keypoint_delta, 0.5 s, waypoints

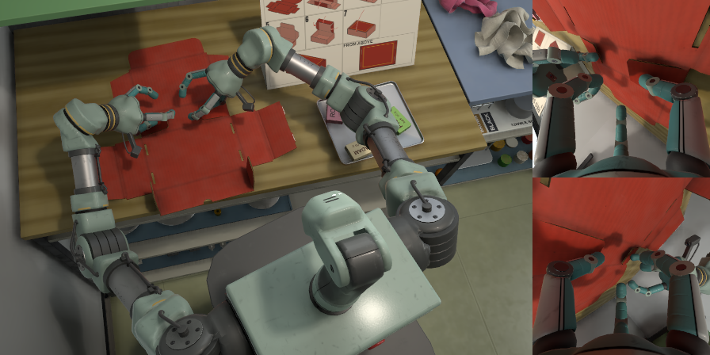R -139 1064 663, -71 64 -30, -59 -77 -25, 59, tips 0 -36 147, 33 19 147, -33 19 147. L -226 1064 647, 56 64 52, -47 77 -44, 59, tips 0 37 147, 32 -19 147, -33 -19 147. Base. Camera 1116, 4 91 40, 100 -4 0

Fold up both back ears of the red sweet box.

R500501500502503501497496499t500494500i500500500m500500500 L502503500497503499501496503t500502500i500500500m500500500 B500500500
